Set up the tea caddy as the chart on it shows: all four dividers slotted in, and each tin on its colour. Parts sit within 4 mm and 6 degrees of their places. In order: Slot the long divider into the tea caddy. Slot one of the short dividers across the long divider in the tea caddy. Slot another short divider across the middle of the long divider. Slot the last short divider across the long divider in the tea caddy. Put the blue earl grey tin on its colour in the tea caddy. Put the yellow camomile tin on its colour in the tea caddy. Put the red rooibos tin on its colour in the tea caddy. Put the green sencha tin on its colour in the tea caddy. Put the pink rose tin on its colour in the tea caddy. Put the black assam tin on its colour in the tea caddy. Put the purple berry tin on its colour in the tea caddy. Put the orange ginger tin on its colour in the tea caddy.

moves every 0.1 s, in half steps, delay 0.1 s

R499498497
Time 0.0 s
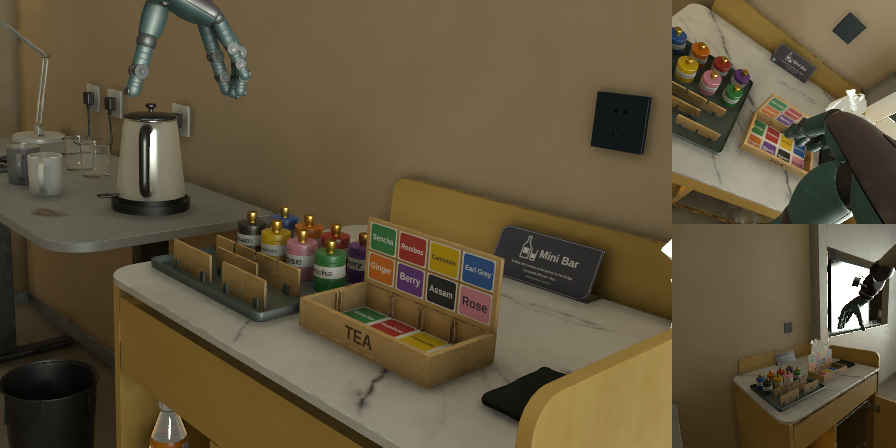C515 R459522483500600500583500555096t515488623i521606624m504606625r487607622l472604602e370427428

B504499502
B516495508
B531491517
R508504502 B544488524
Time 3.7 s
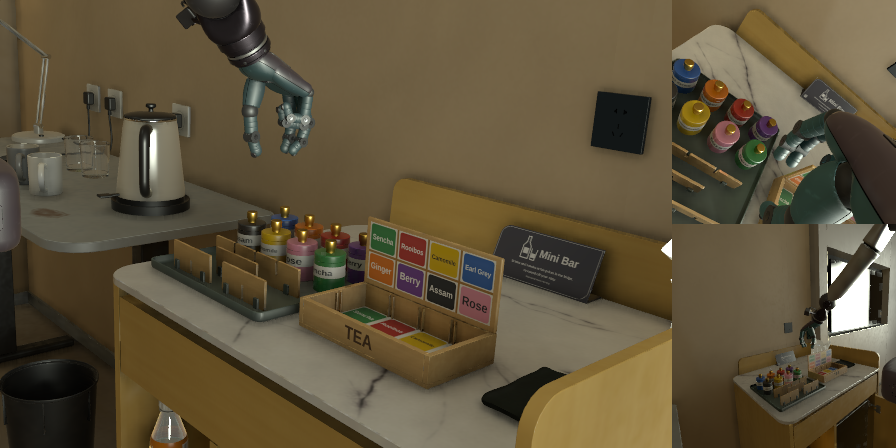C515 R481548529499600500575501566041t515519624i523574626m506576625r490540566l478539560e422432459

R485598574t500504499i500496499m500497499
R485602574t500500499i500499500m500499500
R486600572t501509499i500495499m500495499r500500499l501501499
R488594559t500499500i500501500m501500500r500500501l501500500
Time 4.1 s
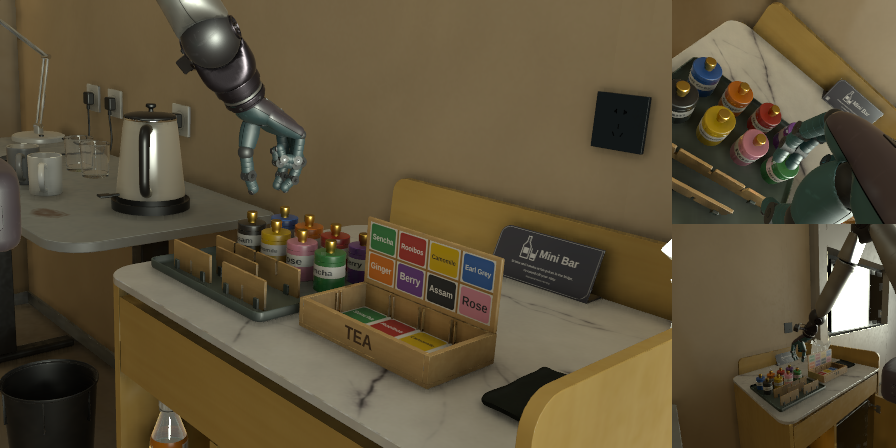C515 R479566542499600500575501566034t515522624i523571625m506572625r490540566l478539560e421442489

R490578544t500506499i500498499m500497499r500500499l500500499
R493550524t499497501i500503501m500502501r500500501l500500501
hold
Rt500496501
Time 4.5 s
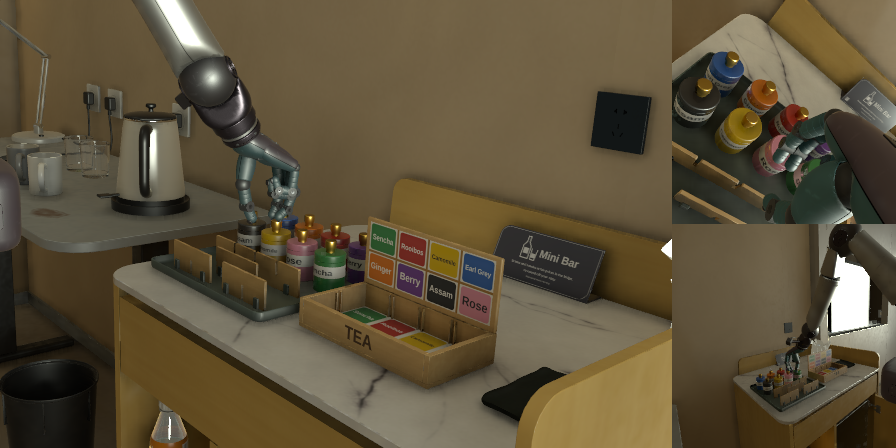C515 R477576548500600500575500566032t515524624i523571625m506571625r490540566l479539560e418450501

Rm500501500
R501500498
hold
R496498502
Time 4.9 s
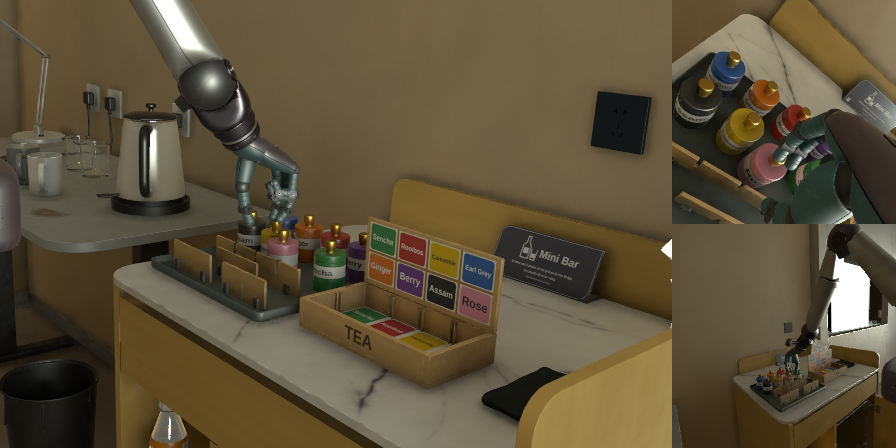C515 R477576549500600500575500566036t515521624i523572626m506572625r490540566l479539560e418451502

R481494518
R463492538
R454496548
R455504547
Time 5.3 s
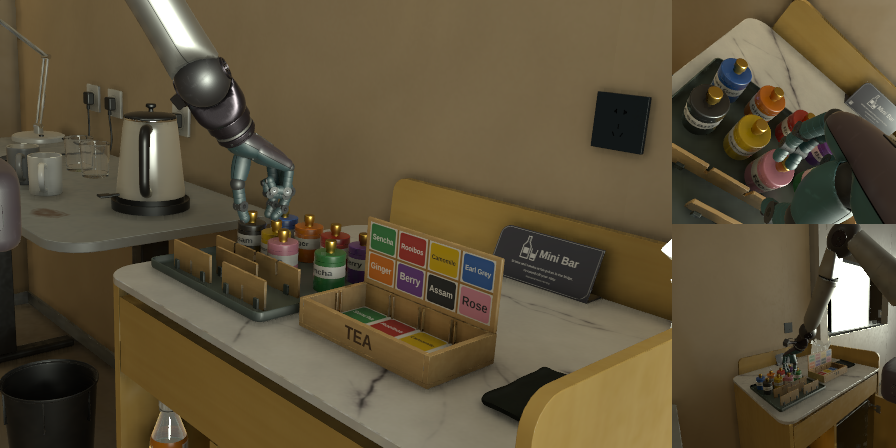C515 R474576552500600500575500566036t515521624i523572626m506572625r490540566l479539560e415451503

R470506531
hold
hold
hold
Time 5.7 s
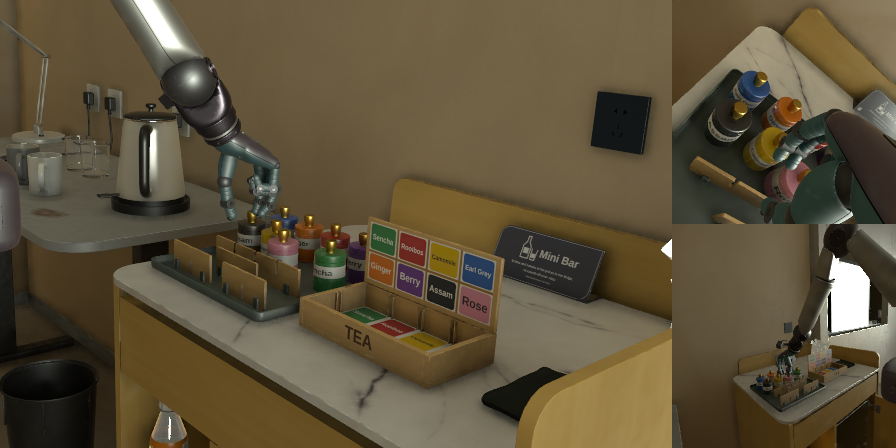C515 R469577557500600500575500566036t515521624i523572626m506572625r490540566l479539560e410453507

hold
hold
R498498496
hold
R499496494
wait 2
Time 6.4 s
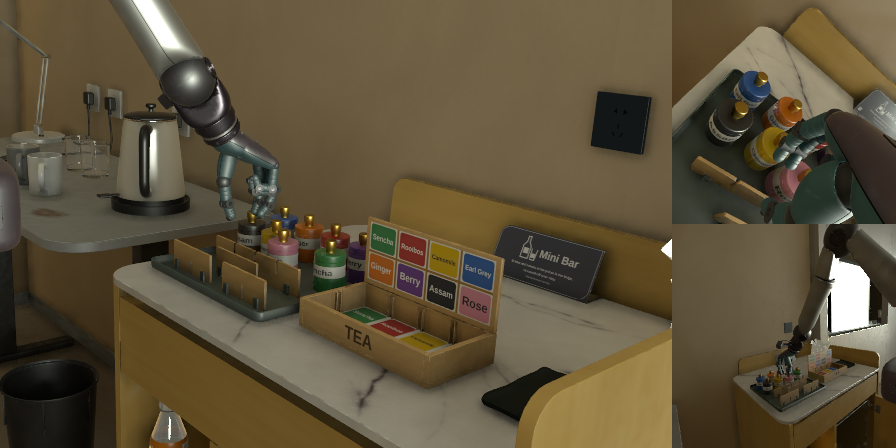C515 R469577557500600500575500566036t515521624i523572626m506572625r490540566l479539560e410453507

hold
R499502497t500501500i500497500m500499500
R499518497t500505500i500494500m500495500
R499538497i500494500
R501554498t500505500i500493500m500495500
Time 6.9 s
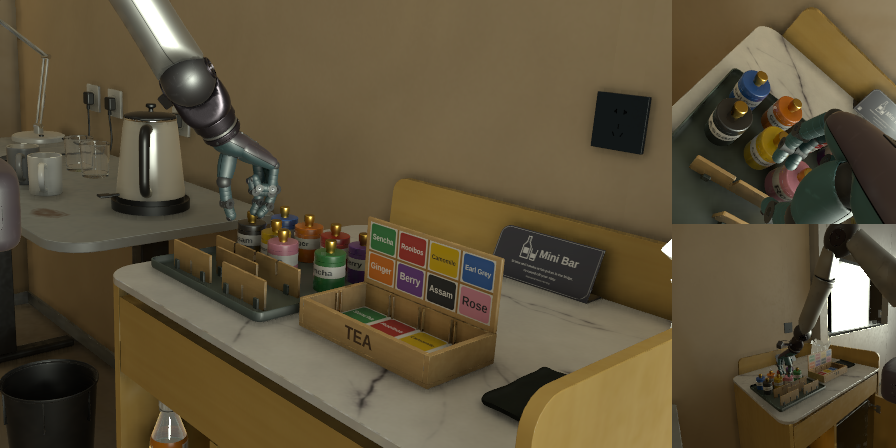C515 R469578557500600500575500566030t515524624i523568626m506570625r490540566l479539560e409454508

R501564498t500504500i500493500m500495500e484558554
R499562497t500504500i500493500m500495500e483560551
R499556497t500504500i500493499m500495500e484556547
R499542497t500504500i500493499m500495500e491542532
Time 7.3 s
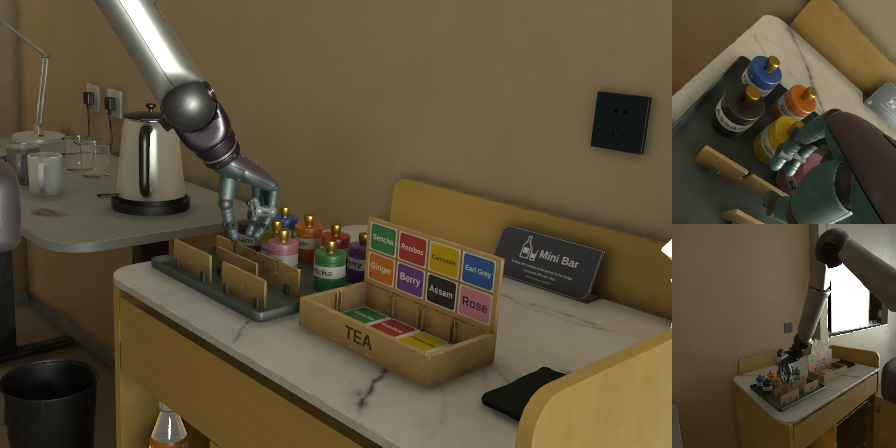C515 R469587557500600500575500566019t515528624i523561626m506564625r490540566l479539560e408461514

R499530497501500498500t500504500i500494500m500495500e495530523
R499518497t500504500i500495500m500495500e498518513
Rt500505500i500495500m500495500e498510506
Rt499505500m500495500
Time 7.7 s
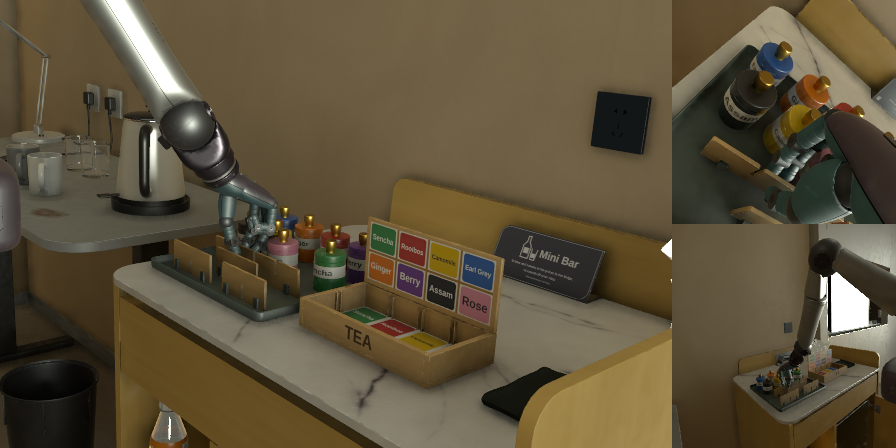C515 R469593557500600500575500566007t516534624i524553626m506557626r490540566l479539560e407467519

Rt499505500i500499500m500495500
Rt500504499i499497499m500498499r500500499l500500499
Rt501511496i498493497m500496497r500500497l500500498
Rt502519492i497489495m499493495l501500497
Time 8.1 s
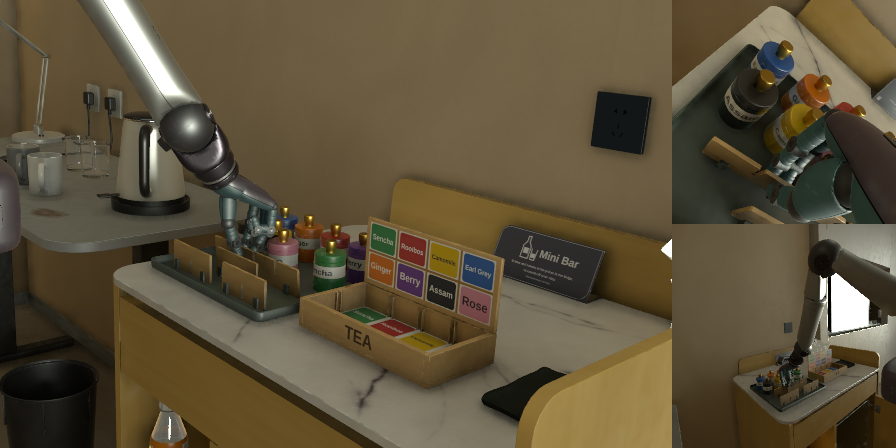C515 R469593557501600500575499566002t515536625i524552626m506553626r490540566l479539560e407467519

Rt503520492i497488495m499492496r500500497
Rt502520492i497487495r500500497l501501497
Rr500500497
Rl501499498
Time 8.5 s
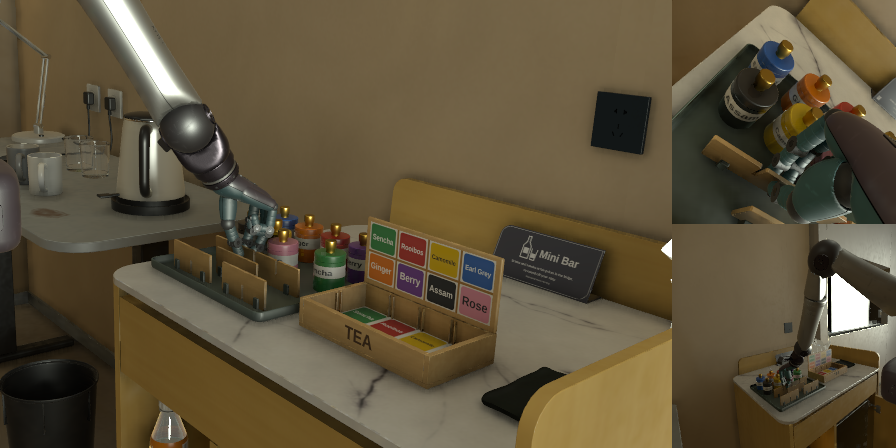C515 R469593557501600500575499566000t515538624i524551626m505552624r490540563l479539557e407467519

Ri496490496
hold
hold
Rt503520492
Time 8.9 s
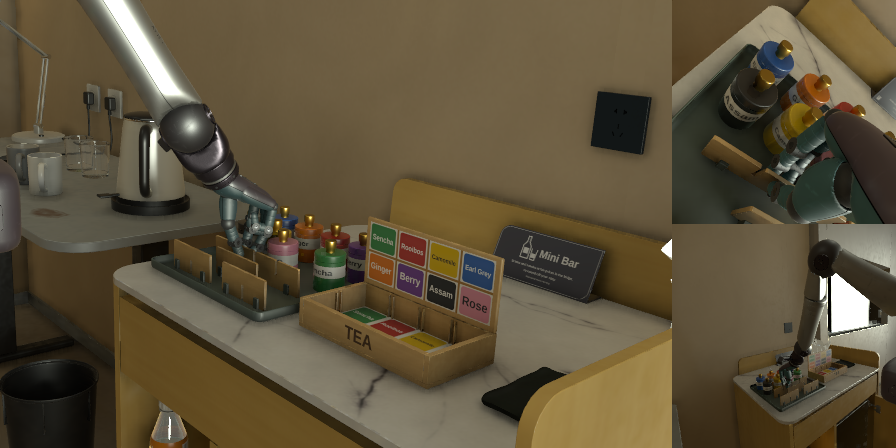C515 R469593557501600500575499566000t515538624i523552626m505552624r490540561l479539555e407467519

R499498497
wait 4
R499474497
R501452496
R511434483
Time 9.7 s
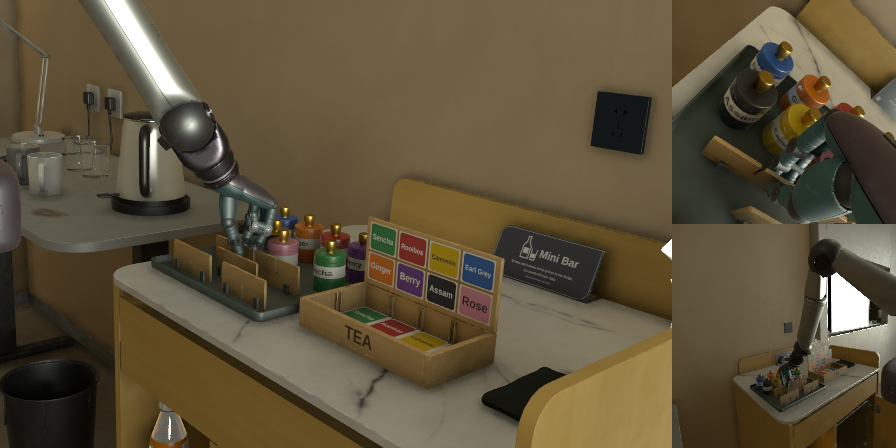C515 R469590557501600500575500566000t515538624i523552626m505552624r490540561l479539555e407464517

R525432469
R548440445
R568452423499500502500
R582466405e587460430
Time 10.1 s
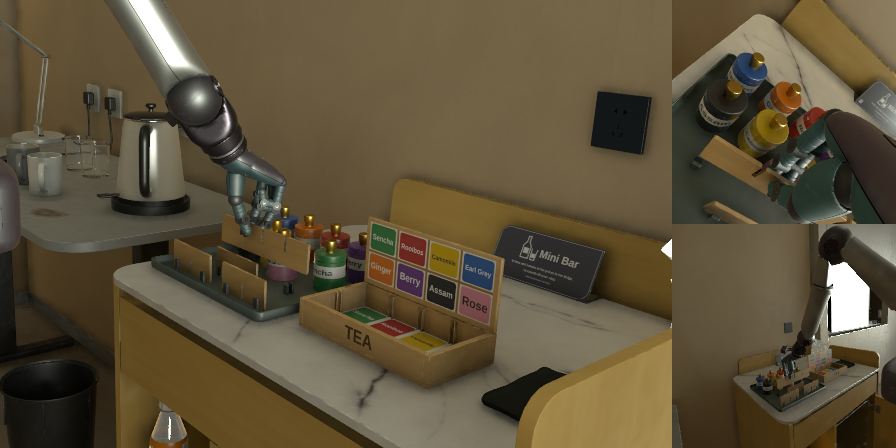C515 R474582552501600500575500566000t515538624i523552626m505552625r490540561l479539555e411457510

R587476397
R588484395
R591488395
R589490394
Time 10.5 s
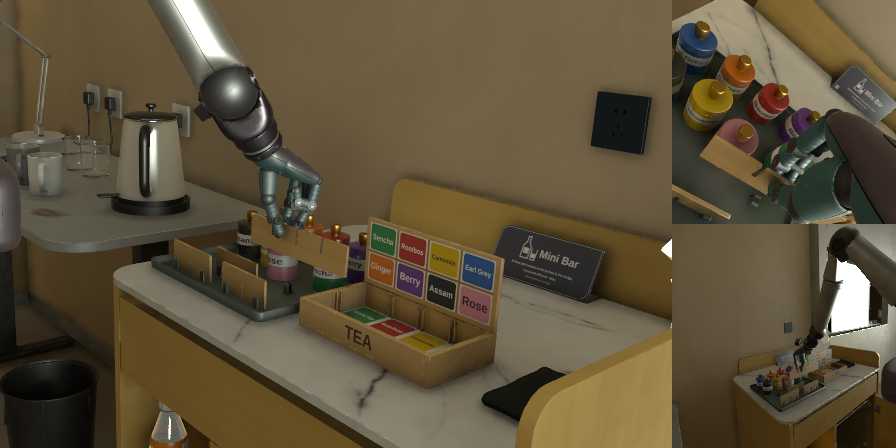C515 R490578535500600500575500566000t515538624i523552626m505552625r490540561l479539555e429451497

R591488395499500502500
R589488394e585492400
R592488393
R592488393
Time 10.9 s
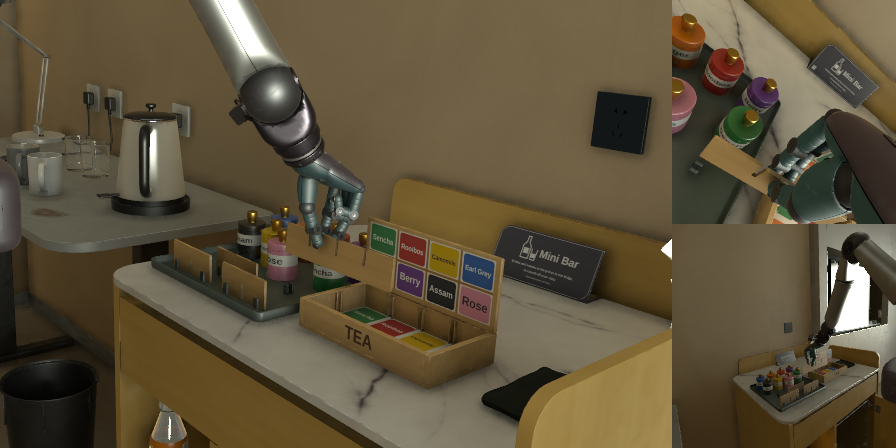C515 R504576518499600499575501566000t515538624i523552626m505552625r490540561l479539555e443449481

R588492395
R578496408
R562504424
R539512452
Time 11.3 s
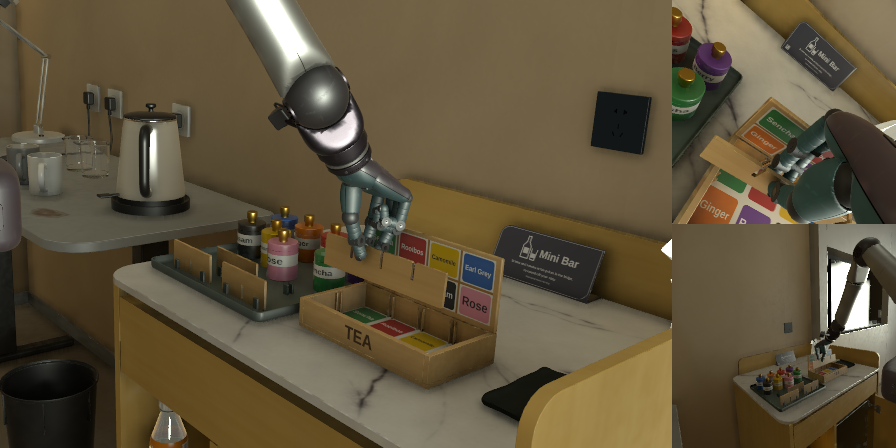C515 R518576504499600499575501566000t515538624i523552626m505552625r490540561l479539555e451451470

R520518473
R508520488
R501520496
R498516499
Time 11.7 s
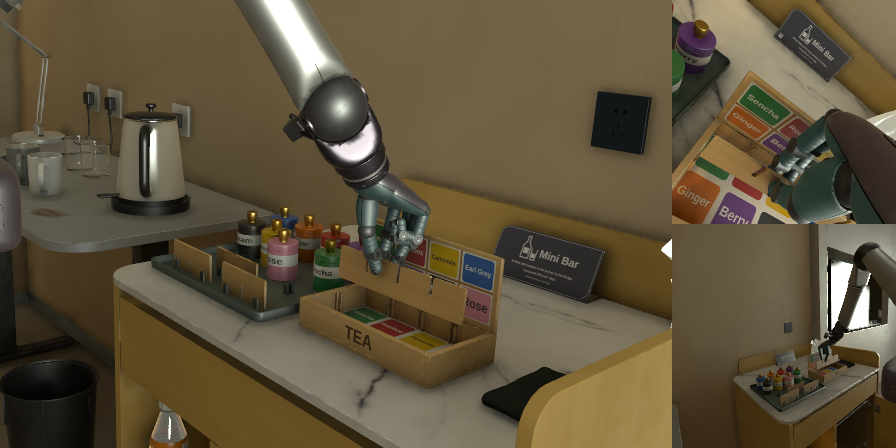C515 R520578500499600499575502566000t515538624i523552626m505552625r490540561l479539555e454453469

R498512499
hold
R498502499
hold
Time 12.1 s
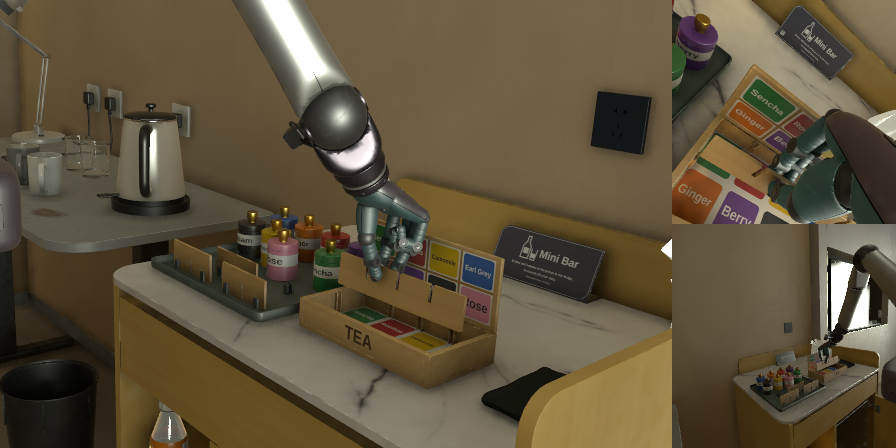C515 R520580500499600499575501566000t515538624i523552626m505552625r490540561l479539555e456454469

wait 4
R497498501
hold
hold
R494504498506500494500
R495508497511500491500
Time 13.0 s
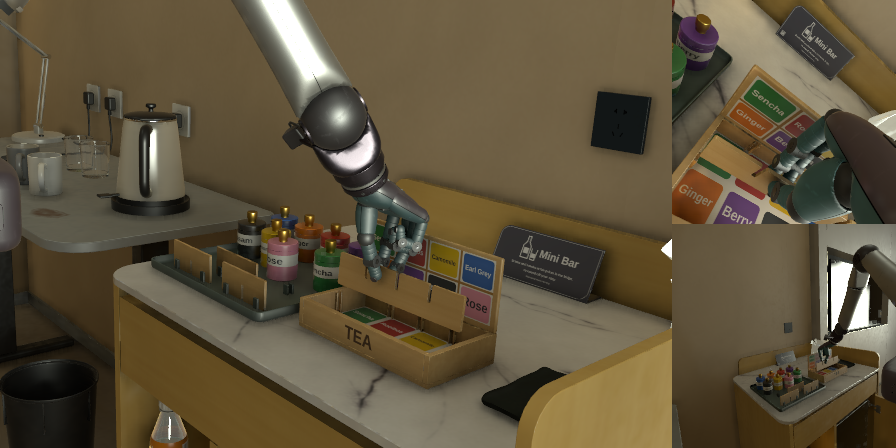C515 R520580501499600499575501566000t515538624i523552626m505552625r490540561l479539555e456454469

R496512495511500491500
R498510496
R498510499
R498510499
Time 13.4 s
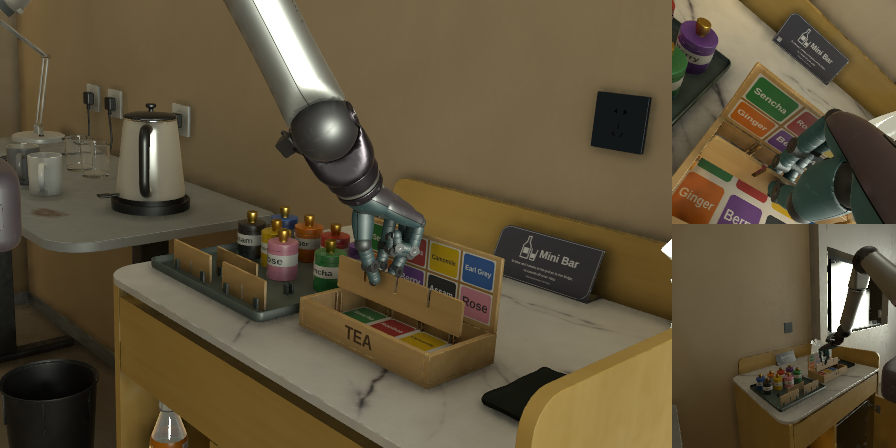C515 R520582500503600504575495566000t515538624i523552626m505552625r490540561l479539555e457455469

R498508499
R498508499
R498506499
R498506499
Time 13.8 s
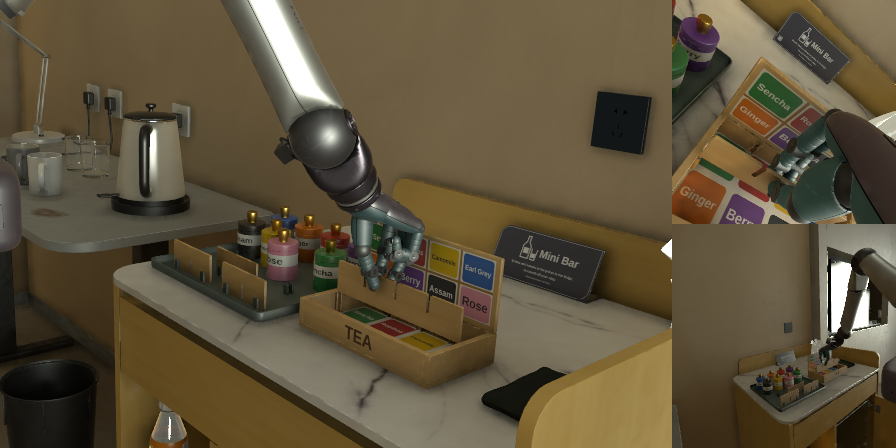C515 R520584500504600504575494566000t515538624i523552626m505552625r490540561l479539555e457457471

hold
hold
hold
hold
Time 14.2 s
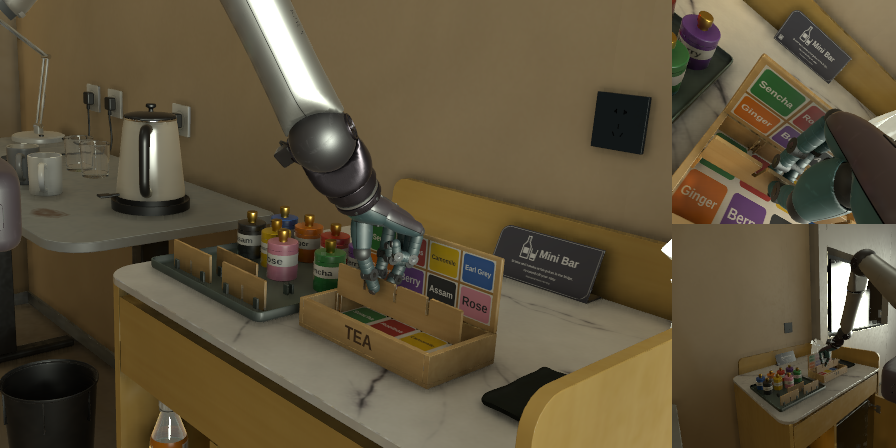C515 R520585500504600504575494566000t515538624i523552626m505552625r490540561l479539555e458457471

R498510499
R498520499500502500500
R498530499
R498534499
R499530497
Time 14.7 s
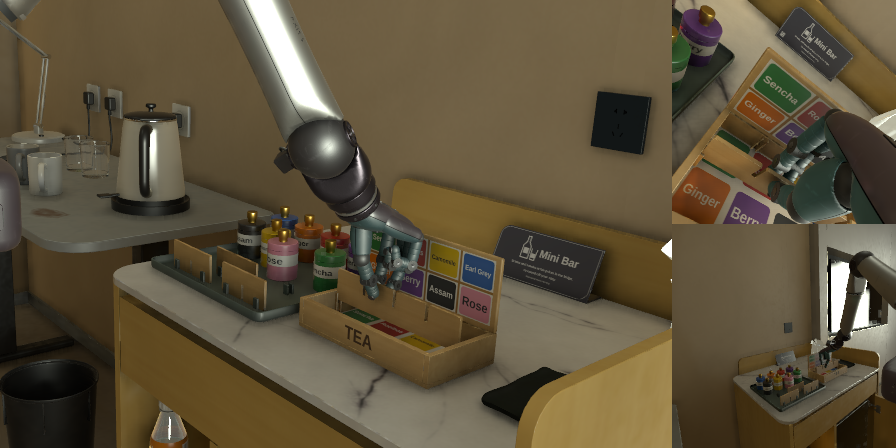C515 R520588501503600504575495566000t515538624i523552626m505552625r490540561l479539555e459460473

R499526497
hold
hold
hold
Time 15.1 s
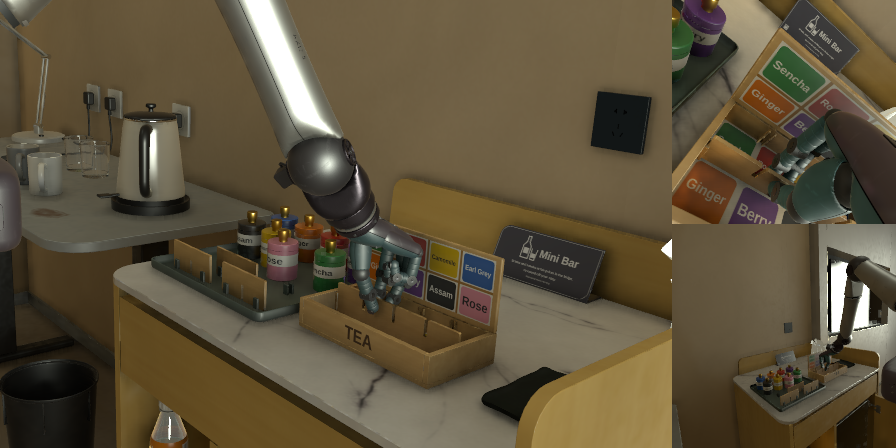C515 R520592500503600504575495565000t515538624i523552626m505552625r490540561l479539555e461463474

hold
Rt502515494i498492497m500494497l500499500
Rt501505498i499497499m500498499l500499500
R498494499t500499500i500501500m500501500l500501500
R496490502t500497500i500504500m500503500l500501500
R480474516497500498500t500496500i500505500m500505500
R458462535493500496500t500486500i500517499m500514500r500500502l500500502
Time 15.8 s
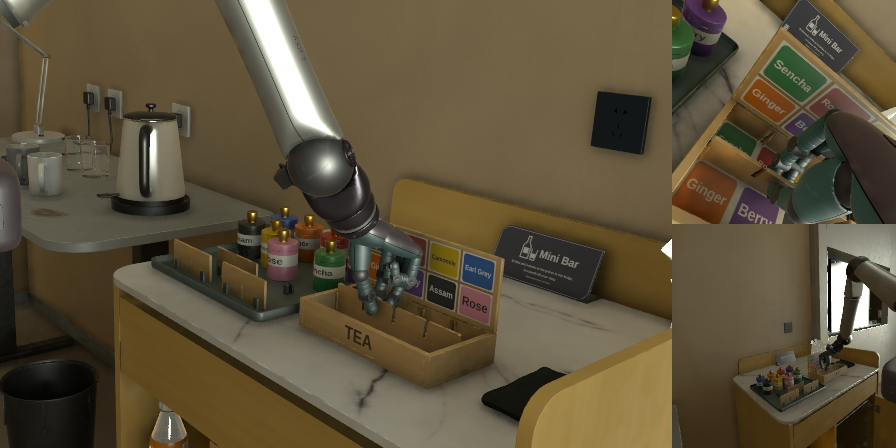C515 R520591500504600504575494565003t515536624i523553626m506554625r490540561l479539555e461462474

R431460557485500490500t500490500i500513499l500500503
R411466573478500486500t500494500r500500502
R399474584475500483500r500500502l500500503
R395480587473500480500m501501500r500500502
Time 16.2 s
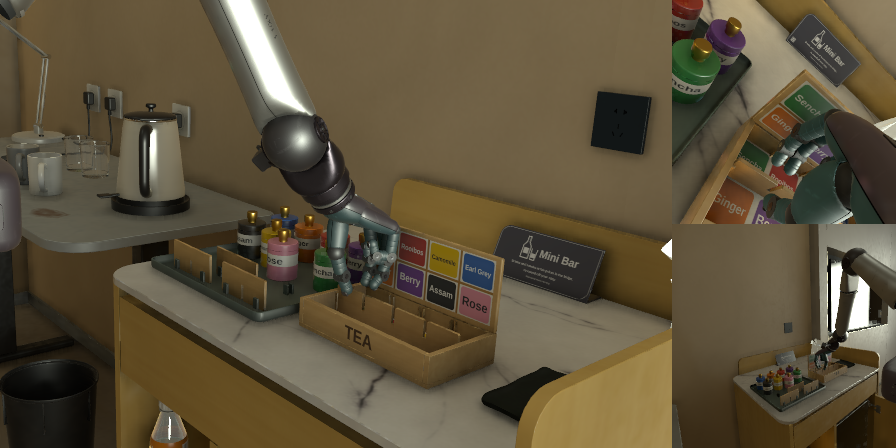C515 R510586509509600496575496566027t515525624i523568625m506567625r490540563l478539558e444456490

R395484587473500480500r500500502
R395486587473500480500r500500502
R396486589473500480500
R392488592471500479500
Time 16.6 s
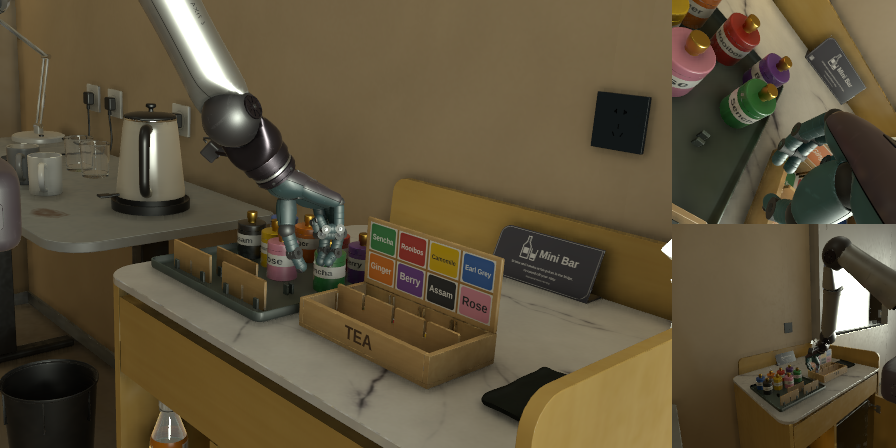C515 R494583522519596482575498566028t515525624i523568625m507568625r490540565l478539559e414459512

R390490595471500479500
R398498589474500481500
R413506574478498483500
R442508548486498488500
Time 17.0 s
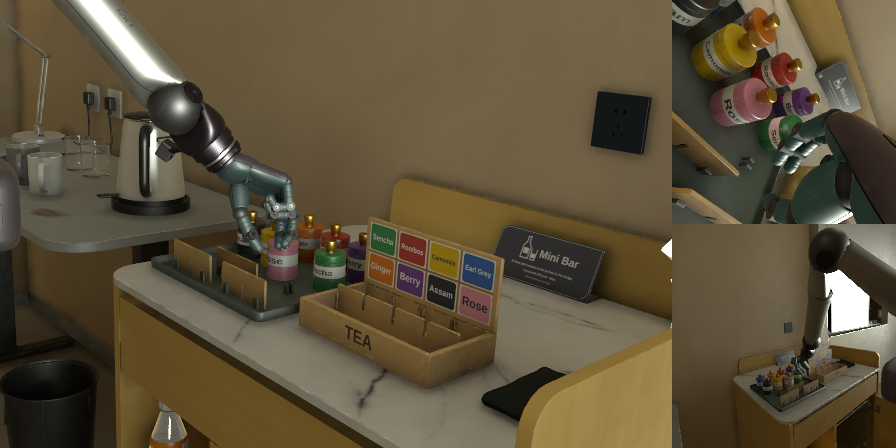C515 R477582536530590467575500566028t515525624i523568625m507568625r490540566l478539559e380473522

R469506525
hold
R497500501498500499500
hold
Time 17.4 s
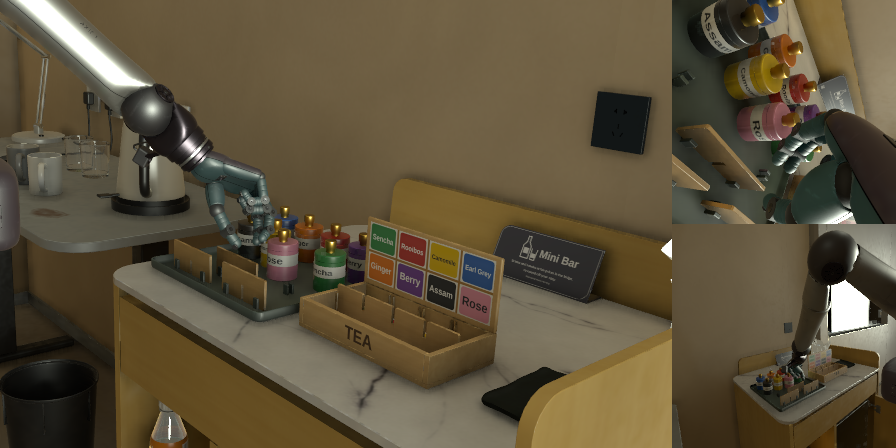C515 R472583540533587463574500567028t515525624i523568625m507568625r490540566l478539559e373478522

hold
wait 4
R502500497
hold
hold
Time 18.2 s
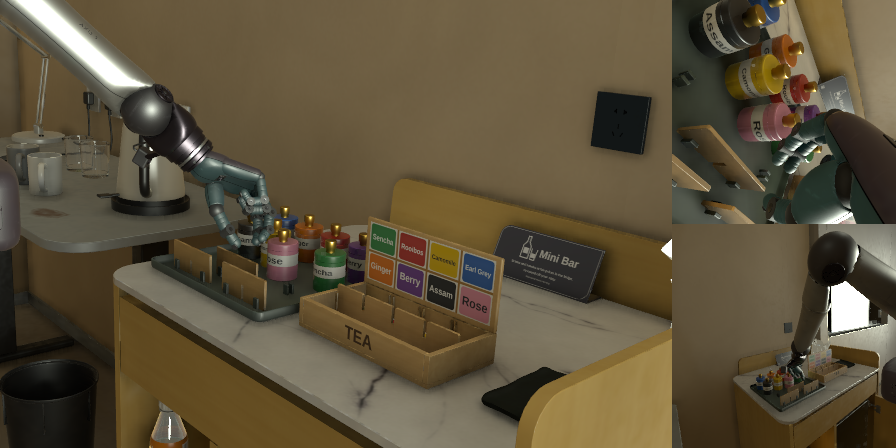C515 R472583540534586463574500567028t515525624i523568625m507568625r490540566l478539559e373478522

hold
R501516496t500504500i500497500m500496500
R501532496
R501546496t500504500i500496500m500496500
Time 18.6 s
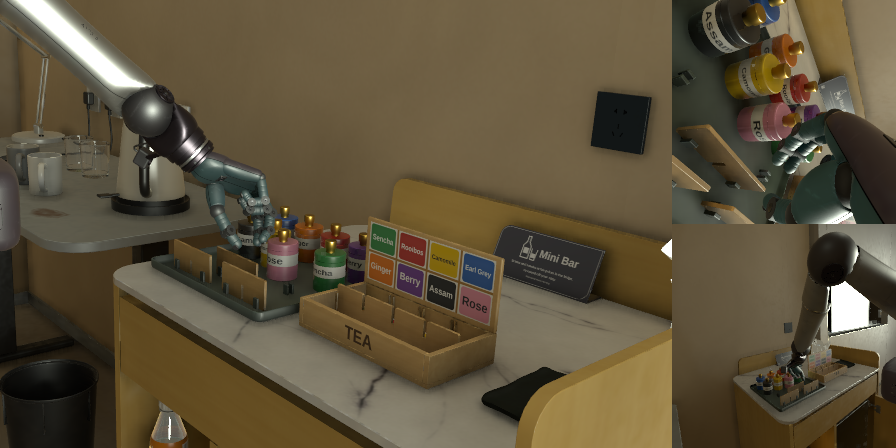C515 R472584540534586463574500567024t515527624i523566625m507566625r490540566l478539559e373480523

R499546497t500504500i500496500m500496500
R499538497m500496500
R498528499t500503500i500496500m500496500
Rt500503500i500496500m500496500
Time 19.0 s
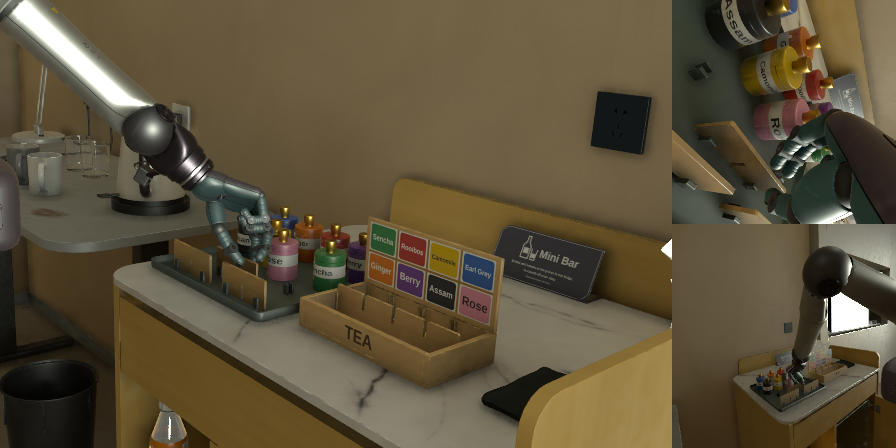C515 R472591540534586462575500567016t515531624i523562625m507562625r490540566l478539559e373484525

R499508497t500504500i500496500m500496500
Ri500496500m500496500
Rt500504500i500496500m500495500
Rt500504500i500496500m500495500
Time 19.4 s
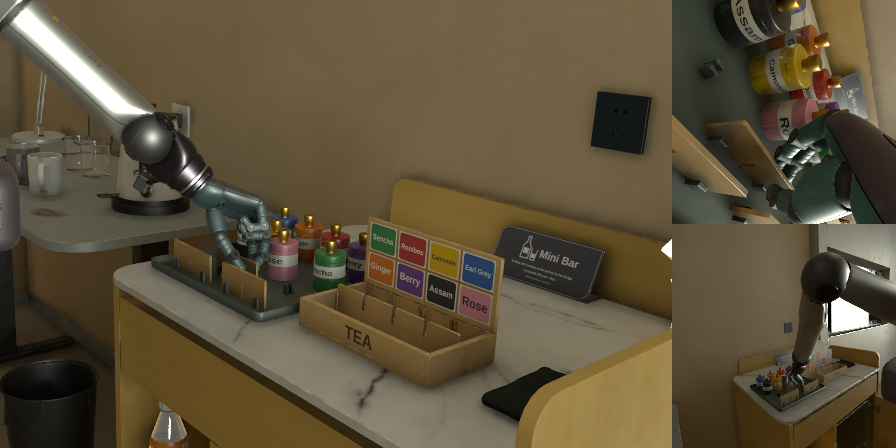C515 R472593540534586463574500567006t515536624i523557625m507556625r490540566l478539559e373487526

Rt500504500i500496500m500495500
Rt500499500i500496500m499500500
Rt500504499i500499500m499498499
Rt501513496i499496498m499495497r500500498l501501498
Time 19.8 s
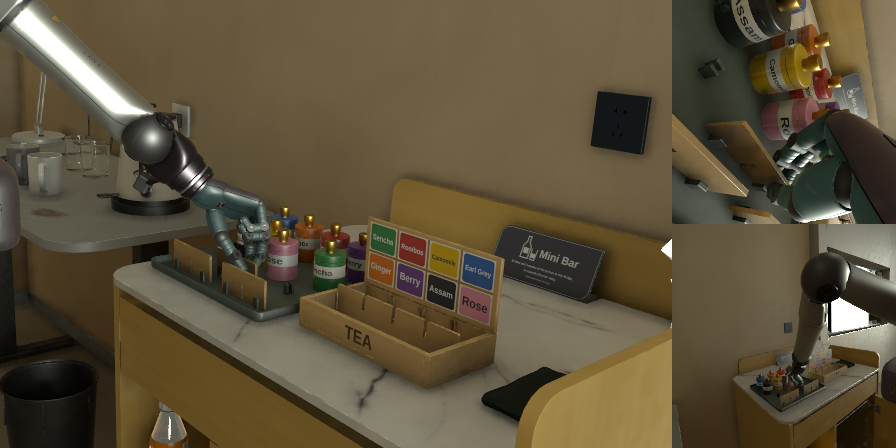C515 R472593540534586463574500567002t515537625i524554626m507553626r490540566l478539559e373486526

Rt502521492i498493496m500491495r500500497
Rt502521492i498491496m499490495l501501497
Rt502520492i498490496m499489495r500500497
R501498498r500500497l500500498
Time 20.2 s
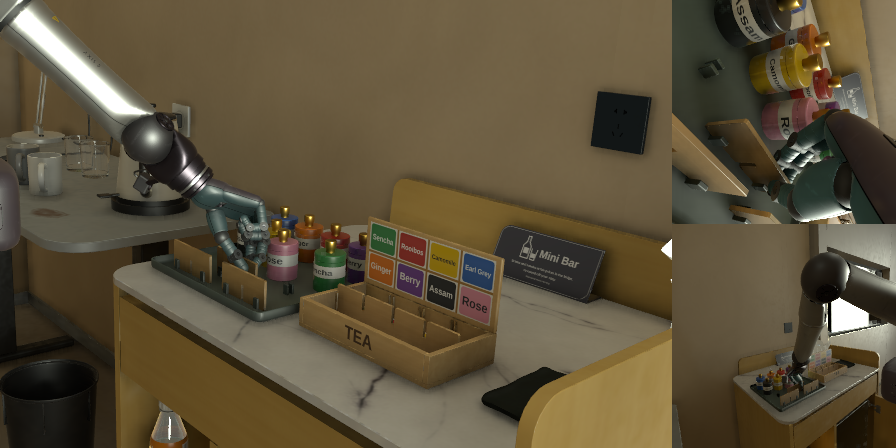C515 R472593540534586463574500567000t515539624i523553625m507553625r490540563l479540557e373487526

Rr500500497l500500498
Ri498491496r500500497l500500498
hold
Rr500501497l500501498
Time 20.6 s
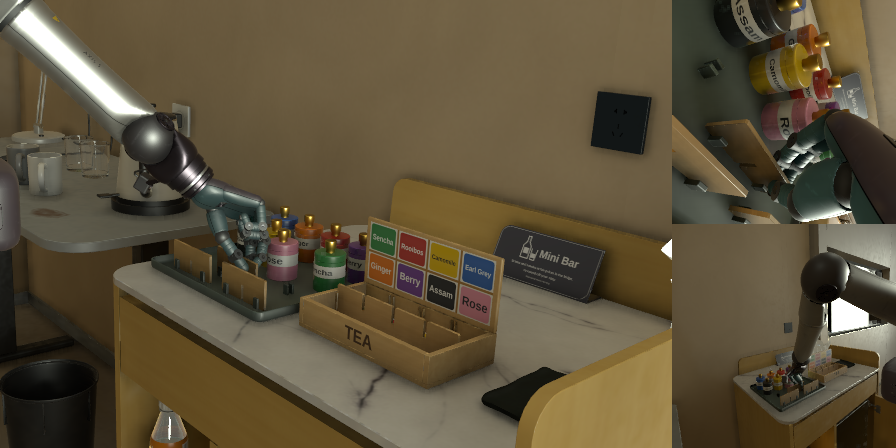C515 R473593540534586463574500567000t515539624i524553625m506553625r490540559l479540554e373487526

hold
hold
Rl501498501
hold
hold
Rl501499501
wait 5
R499474497
R499452497500498500500
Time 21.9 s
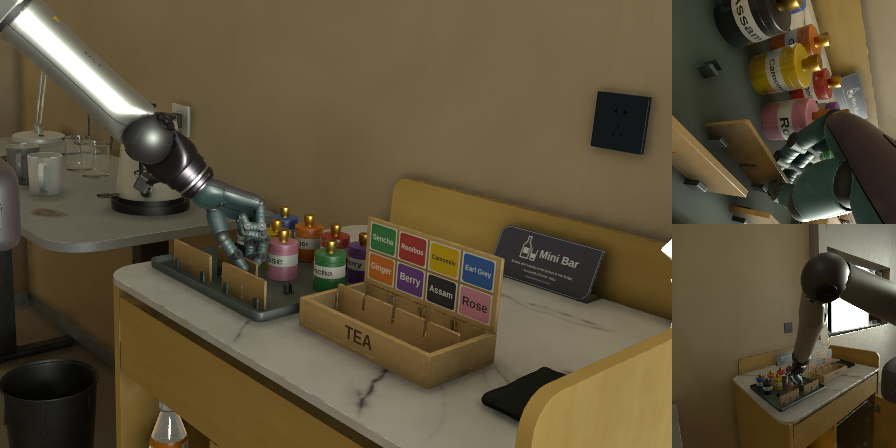C515 R472593540534586463574500567000t515539624i524553625m506553625r491541557l479538554e373487526

R502440494500488500500
R507442490502476501500
R519450482500464500500
R531456475500458500500
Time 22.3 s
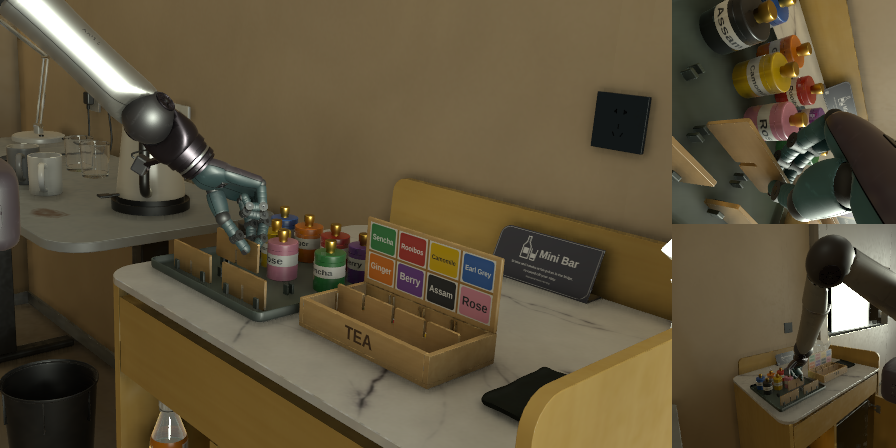C515 R474584539537587466567500574000t515539624i524553625m506552625r491541557l479538554e377475522

R541462467500452500500
R545468460500450500500
R549476458502450501500e616442466
R550482456502450501500e616456466
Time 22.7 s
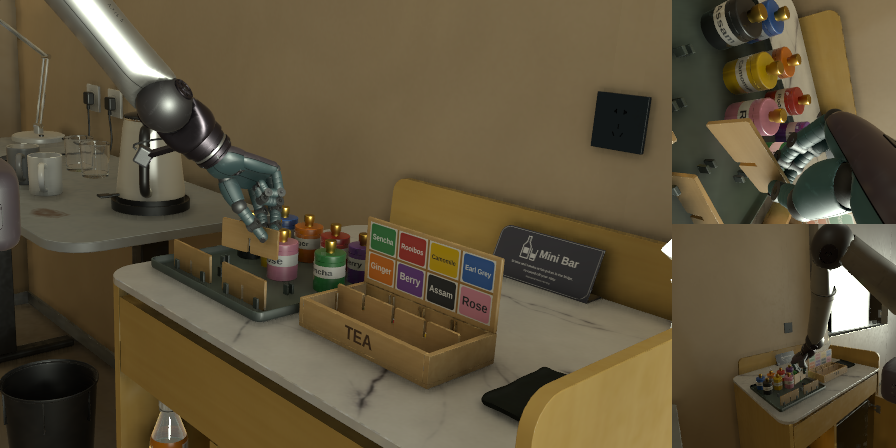C515 R480579535544586475548500587000t515539624i524553625m506552625r491541557l479538554e389466519

R552486458502450501500e616468466
R553488456503450499500e615476463
R553490456501450498500
R552492453500450500500
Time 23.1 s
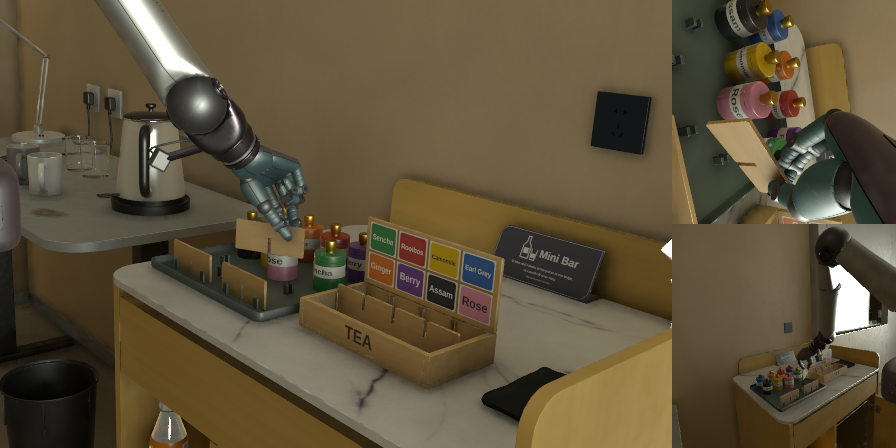C515 R489577529549586489523500597000t515539624i524553625m506552625r491541557l479538554e407459514

R554492454500450500500
R554492454502450501500
R556494455502450501500
R556494455500450500500
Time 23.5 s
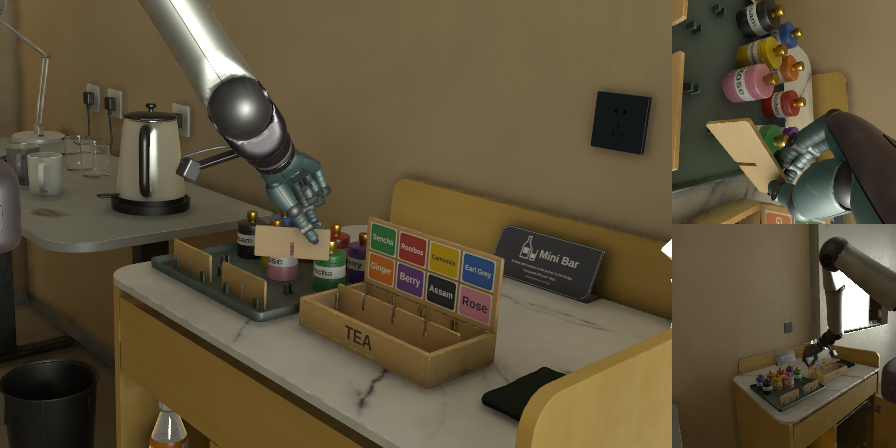C515 R499575523551586505492500600000t515539624i524553625m506552625r491541557l479538554e427459507

R555494453500450500500
R555494453500448500500
R557494454500450500500
R557494454500450500500
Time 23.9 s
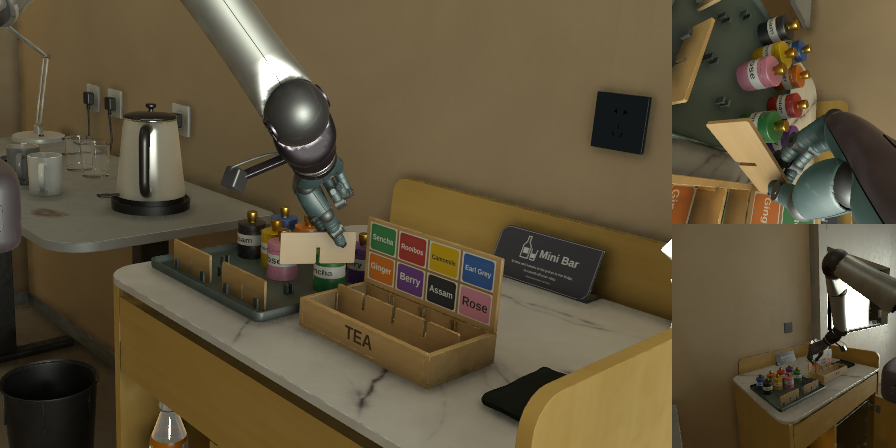C515 R508575517548586519464500593000t515539624i524553625m506552625r491541557l479538554e440464503

R557494454500450500500
R556496455499450502500
R549500458499456502500
R542506465500462500500
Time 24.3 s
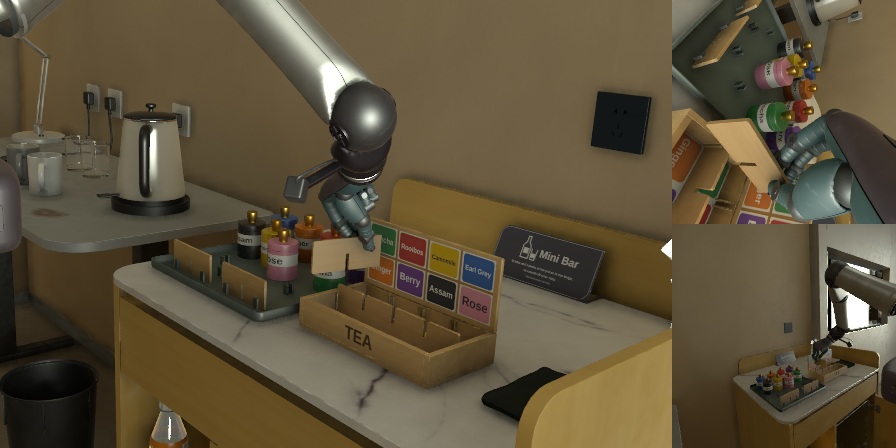C515 R516574511542586529443500582000t515539624i524553625m506552625r491541557l479538554e449469499

R525512476500476500500
R513518487
R503520495
R500520500
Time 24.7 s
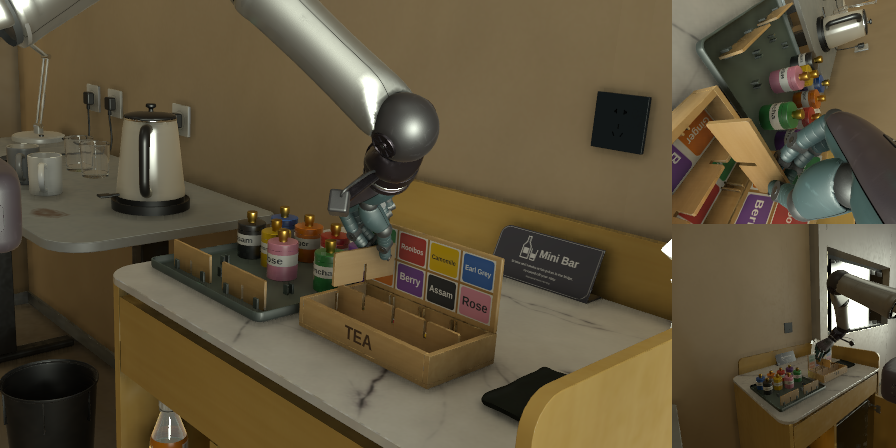C515 R520577508537586534432500574000t515539624i524553625m506552625r491541557l479538554e457476495

R500516500
R498512499
hold
R498502499
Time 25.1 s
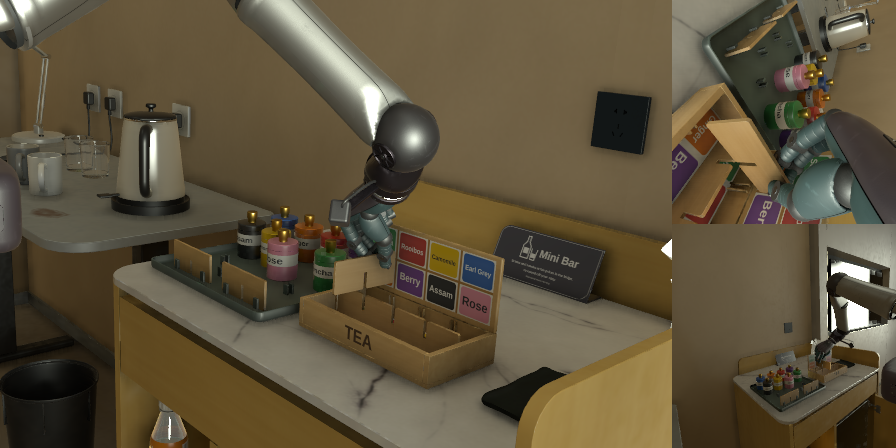C515 R520579508537586534432500574000t515539624i524553625m506552625r491541557l479538554e458477496

hold
hold
hold
R498498499500498500500
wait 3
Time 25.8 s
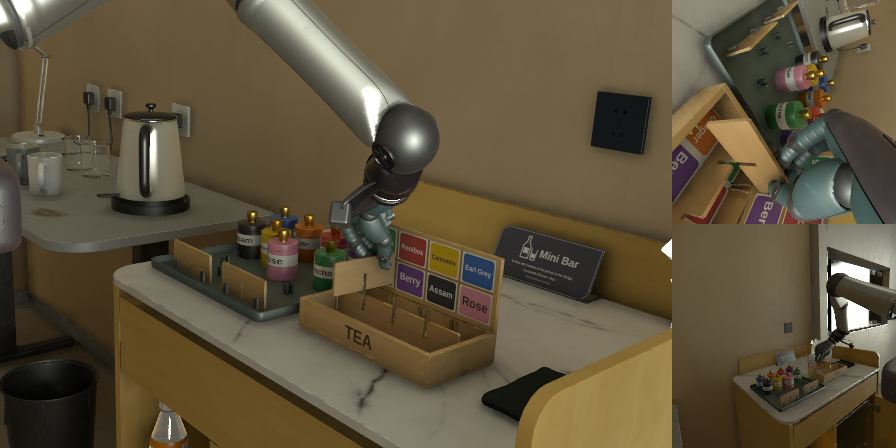C515 R520579508537586535432500573000t515539624i524553625m506552625r491541557l479538554e458477496

R501504503501498498500
R502508504503496499500
R504514505e508520506
R502516501
R500516500
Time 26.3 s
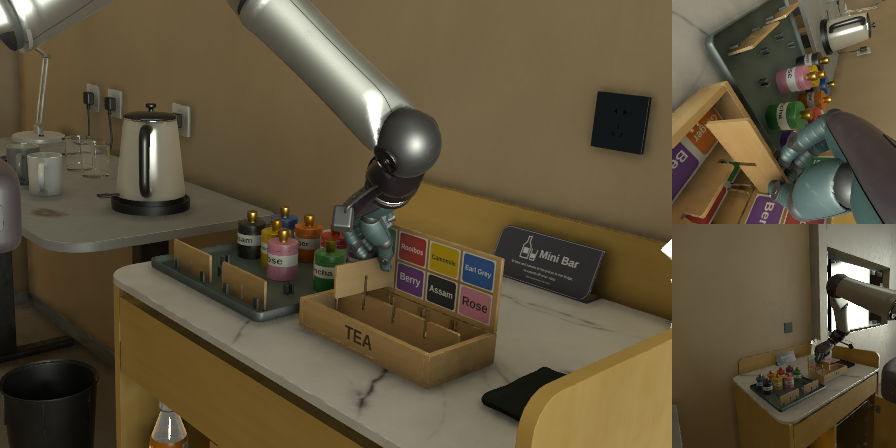C515 R520580509537586536431499572000t515539624i524553625m506552625r491541557l479538554e459479496

R498516499
R498514499
R498512499
R498510499
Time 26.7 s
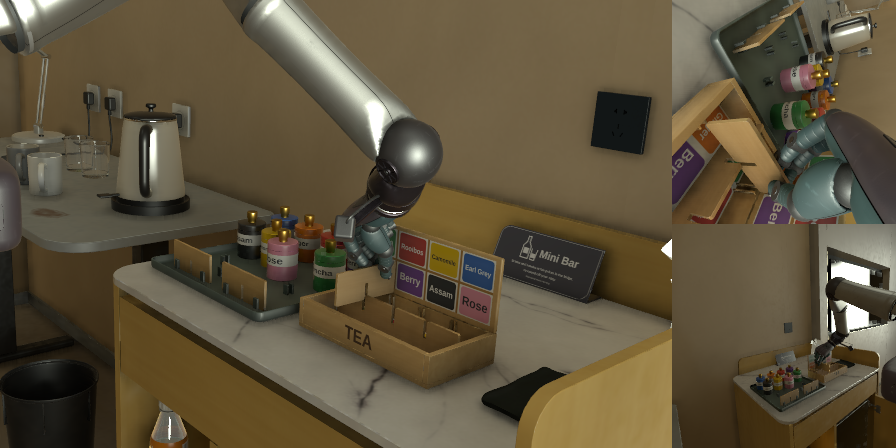C515 R520583509537586536430499572000t515539624i524553625m506552625r491541557l479538554e460482496

R498508499
hold
hold
hold
